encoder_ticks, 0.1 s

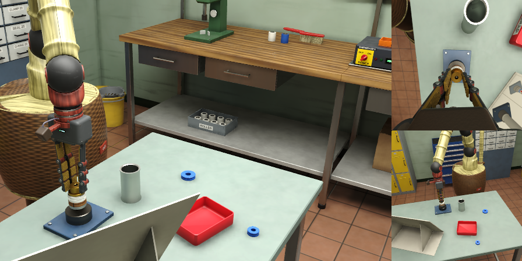R joints 58 20 24 95 0 41 -133, 330 -482 117, 0 0 -100, 96 -26 0, 28. Torso joints 268. Camera 789 -1364 704, -17 89 -42, 98 19 2
2711,2271,2325,3128,2050,2512,534,28,268

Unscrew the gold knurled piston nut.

2711,2268,2329,3129,2050,2506,215,43,267
